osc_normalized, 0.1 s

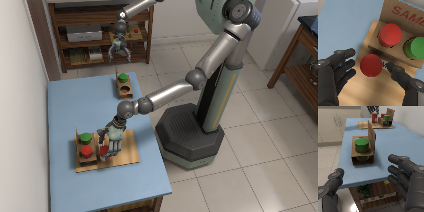R 545 -180 884, 28 90 -33, 96 -26 11, 87, tips 0 -64 146, 23 41 146, 0 41 146, -23 41 147. L 763 424 901, 45 12 -88, 24 -97 -1, 61, tips 0 40 145, 23 -38 147, 0 -39 147, -23 -38 147. Base. Camera 859 1120 2007, -29 -59 -75, -94 34 9

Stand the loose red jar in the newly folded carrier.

[0.000, 0.000, 0.000, 0.000, 0.000, 0.000, -0.38, 0.000, 0.000, 0.000, 0.000, 0.000, 0.000, 0.000, 0.000, 0.000, 0.000, 0.000, 0.000, -0.007, 0.003, -0.044, 0.000, 0.000, 0.000, 0.37, 0.000, -0.018, 0.000, 0.000, 0.020, 0.000, 0.000, 0.024, 0.000, 0.000, 0.025, 0.002, 0.000, 0.000, 0.000]
